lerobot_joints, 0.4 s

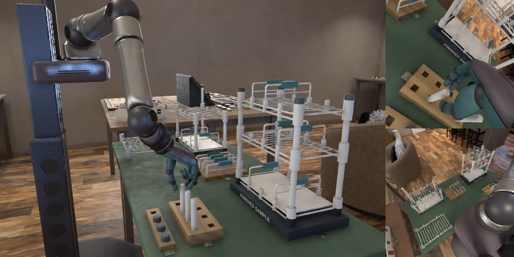R joints 68 85 -13 61 -108 -52 48, 310 -503 119, 0 0 -100, 99 11 0, 27, tips 15 25 124, 24 68 126, 7 68 126, -10 40 66, -22 39 60. Torso joints 887. Base. Camera 83 -1282 481, 31 92 -23, 95 -32 -1
{"j1.pos": 68.2, "j2.pos": 85.5, "j3.pos": -13.0, "j4.pos": 60.8, "j5.pos": -107.5, "j6.pos": -51.7, "j7.pos": 48.3, "grip.pos": 28, "thumb_x.pos": 15.2, "thumb_y.pos": 25.5, "thumb_z.pos": 124.4, "index_x.pos": 23.9, "index_y.pos": 67.7, "index_z.pos": 125.7, "middle_x.pos": 6.7, "middle_y.pos": 67.8, "middle_z.pos": 125.6, "ring_x.pos": -9.8, "ring_y.pos": 40.2, "ring_z.pos": 66.0, "little_x.pos": -21.6, "little_y.pos": 39.1, "little_z.pos": 59.6, "t1.pos": 887.3, "forward.pos": 0.0, "left.pos": 0.0, "turn_left.pos": 0.0}

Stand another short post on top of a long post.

{"j1.pos": 68.1, "j2.pos": 85.6, "j3.pos": -12.7, "j4.pos": 61.1, "j5.pos": -107.2, "j6.pos": -51.2, "j7.pos": 47.8, "grip.pos": 29, "thumb_x.pos": 15.3, "thumb_y.pos": 25.6, "thumb_z.pos": 124.4, "index_x.pos": 23.9, "index_y.pos": 68.3, "index_z.pos": 125.6, "middle_x.pos": 6.8, "middle_y.pos": 68.4, "middle_z.pos": 125.6, "ring_x.pos": -9.9, "ring_y.pos": 40.1, "ring_z.pos": 66.0, "little_x.pos": -21.0, "little_y.pos": 39.1, "little_z.pos": 59.0, "t1.pos": 887.3, "forward.pos": -0.1, "left.pos": -0.1, "turn_left.pos": 0.0}
